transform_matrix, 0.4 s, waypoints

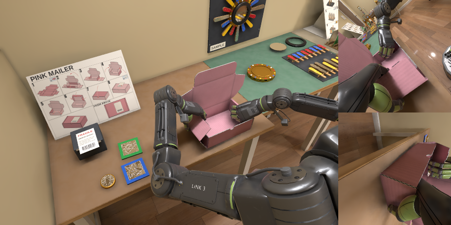R 541 -98 21, 77 -7 -64, -8 98 -20, 4, tips 15 37 124, 19 57 126, 3 54 125, -13 51 121, -27 51 109. L 520 140 85, 1 0 -100, -1 100 0, 38, tips 16 -22 124, 20 -72 125, 4 -77 124, -12 -86 122, -27 -93 108. Base. Camera -31 450 786, 67 -25 -70, -42 -91 -8
right matrix: -0.638 -0.080 0.766 0.541 -0.205 0.976 -0.069 -0.098 -0.742 -0.201 -0.639 0.021; gripper: 0.004; thumb: 0.015 0.037 0.124; index: 0.019 0.057 0.126; middle: 0.003 0.054 0.125; ring: -0.013 0.051 0.121; little: -0.027 0.051 0.109
left matrix: -1.000 -0.008 0.007 0.520 -0.008 1.000 -0.001 0.140 -0.007 -0.001 -1.000 0.085; gripper: 0.038; thumb: 0.016 -0.022 0.124; index: 0.020 -0.072 0.125; middle: 0.004 -0.077 0.124; ring: -0.012 -0.086 0.122; little: -0.027 -0.093 0.108
base: 0.000 0.000 0.000

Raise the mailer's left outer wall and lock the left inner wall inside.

right matrix: -0.622 -0.067 0.780 0.539 -0.219 0.972 -0.090 -0.101 -0.752 -0.227 -0.619 0.007; gripper: 0.000; thumb: 0.018 0.063 0.113; index: 0.020 0.041 0.120; middle: 0.005 0.048 0.122; ring: -0.012 0.048 0.120; little: -0.027 0.052 0.109
left matrix: -0.999 -0.039 0.013 0.517 -0.041 0.965 -0.257 0.157 -0.003 -0.258 -0.966 0.115; gripper: 0.042; thumb: 0.015 -0.012 0.124; index: 0.021 -0.081 0.125; middle: 0.004 -0.081 0.125; ring: -0.012 -0.082 0.122; little: -0.028 -0.087 0.109
base: 0.000 0.000 0.001
